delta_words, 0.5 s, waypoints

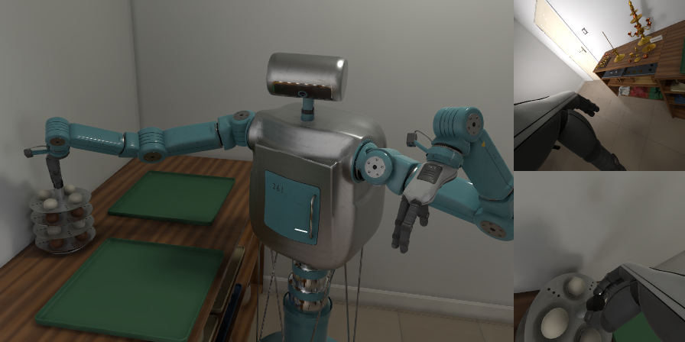R -626 613 1360, 0 100 0, -48 0 88, 31, tips 15 23 124, 21 69 125, 4 70 125. L 307 439 777, 0 100 0, 65 0 76, 96, tips 15 12 123, 21 -106 124, 4 -106 125. Base. Camera 841, 1 38 92, 100 -2 0

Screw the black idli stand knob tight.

R right 1 away 1 ccw 57 open 3t500499500i500503500m500502500 L away 1 B500500500
